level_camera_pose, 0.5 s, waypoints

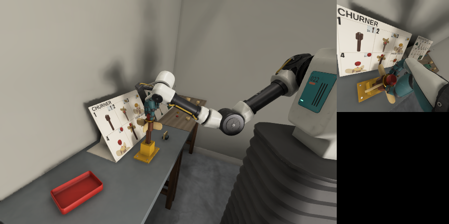R -59 328 716, -1 100 -1, -42 1 91, 35, tips 15 22 125, 24 72 125, 7 72 125, -10 40 66, -22 39 60. Base. Camera 563, 4 38 92, 99 -11 0
R485582429499600499458501591035t500500500i500500500m500500500r500500500l500500500 B500500500

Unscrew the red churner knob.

R485582429500600500542500591032t500503500i500497500m500498500
